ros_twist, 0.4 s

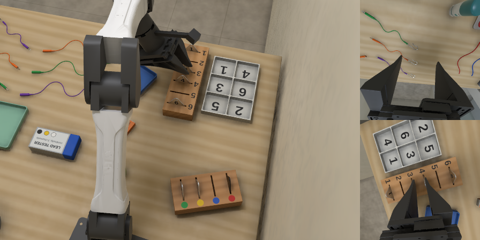R 502 -314 83, 0 -49 -87, -100 1 -1, 22. L 397 296 113, -1 -2 -100, 0 100 -2, 75. Camera -87 -493 890, 47 16 -87, 32 -95 0

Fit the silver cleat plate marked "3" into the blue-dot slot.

right_twist: {linear: {x: 0.067, y: 0.029, z: -0.016}, angular: {x: -0.02, y: 0.03, z: 0.28}}
right_gripper: {position: 0.022}
left_twist: {linear: {x: 0.000, y: 0.000, z: 0.000}, angular: {x: 0.00, y: 0.00, z: 0.00}}
left_gripper: {position: 0.075}
